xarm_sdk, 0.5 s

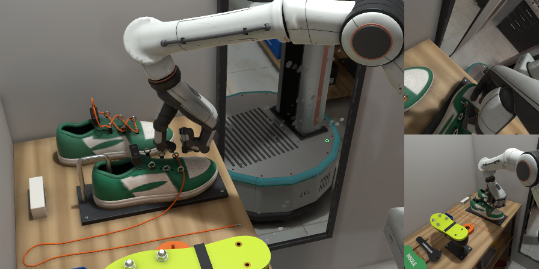R 619 -250 92, 26 17 -95, -93 -23 -30, 2, tips 25 49 155, 25 84 156, 9 61 105, -14 57 94, -30 55 84. Base. Camera 624 727 918, -5 -78 -62, -100 6 0
arm.set_servo_cartesian([619.0, -250.0, 91.7, -162.5, 5.6, -74.3])
arm.set_gripper_position(15)
arm.move_thumb(24.6, 49.3, 154.5)
arm.move_index(25.4, 84.4, 156.4)
arm.move_middle(9.2, 61.4, 105.4)
arm.move_ring(-13.8, 57.0, 94.0)
arm.move_little(-30.0, 55.2, 84.3)
base.move(0.0, 0.0, 0.0)

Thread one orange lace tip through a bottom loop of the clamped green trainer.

arm.set_servo_cartesian([627.8, -262.6, 75.8, -158.9, 16.7, -72.3])
arm.set_gripper_position(13)
arm.move_thumb(24.7, 48.8, 154.5)
arm.move_index(25.4, 84.0, 156.4)
arm.move_middle(9.1, 62.0, 105.2)
arm.move_ring(-13.9, 57.5, 93.0)
arm.move_little(-29.6, 55.1, 84.3)
base.move(0.0, -0.1, 0.0)
